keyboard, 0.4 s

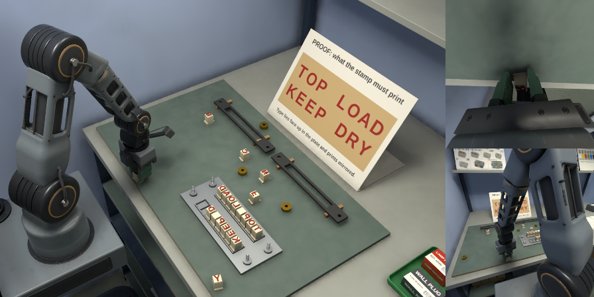R -235 1028 1002, -1 100 0, 71 1 -70, 30. Base. Camera 1070, 0 69 73, 100 0 0

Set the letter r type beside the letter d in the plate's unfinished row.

> x30
